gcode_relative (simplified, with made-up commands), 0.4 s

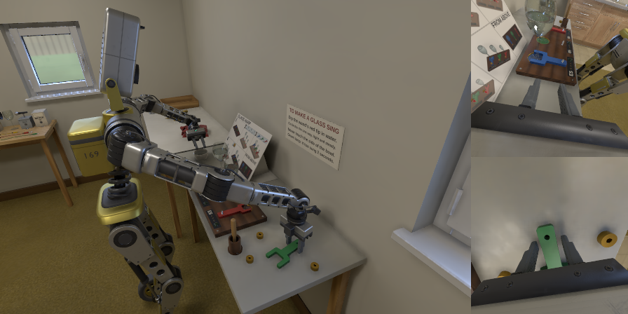R 542 -422 13, 0 0 -100, 25 -97 0, 46. L 401 345 131, 1 -87 -50, -100 -1 0, 35. Base. Camera 113 -986 746, 31 83 -46, 93 -38 -5

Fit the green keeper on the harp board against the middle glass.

T1 G91 G1 X0.3 Y-0.9 Z-0.3 A0.0 B0.0 C0.0 S18.6
